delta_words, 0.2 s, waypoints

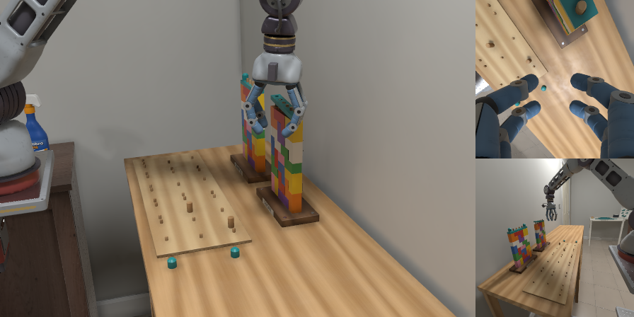R 62 301 987, -6 100 5, 95 7 -29, 37, tips 19 -26 147, 18 27 147, -18 26 146, -18 -26 147. Camera 1386, -1 35 94, 100 4 0

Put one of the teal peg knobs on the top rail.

R left 15 down 29 near 18 tipnear 1 cw 17 close 1i500500500m500500500r500500500
